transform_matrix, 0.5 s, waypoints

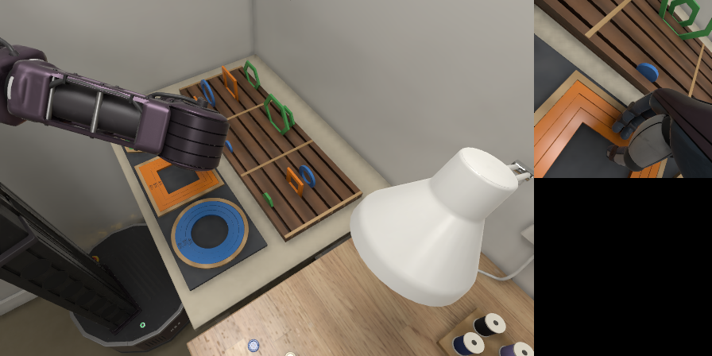R 325 -200 894, -36 12 -93, 87 -31 -38, 15, tips 13 25 104, 20 53 105, 5 53 105, -8 34 55, -18 33 50. Base. Camera 78 -711 1567, 42 40 -82, 68 -73 -1
matrix: 0.334 0.871 -0.360 0.325 0.942 -0.313 0.117 -0.200 -0.011 -0.378 -0.926 0.894; gripper: 0.015; thumb: 0.013 0.025 0.104; index: 0.020 0.053 0.105; middle: 0.005 0.053 0.105; ring: -0.008 0.034 0.055; little: -0.018 0.033 0.050
base: 0.000 0.000 0.000

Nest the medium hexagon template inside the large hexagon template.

matrix: 0.280 0.951 -0.133 0.488 0.960 -0.278 0.035 -0.238 -0.004 -0.138 -0.990 0.987; thumb: 0.012 0.025 0.104; little: -0.018 0.033 0.049
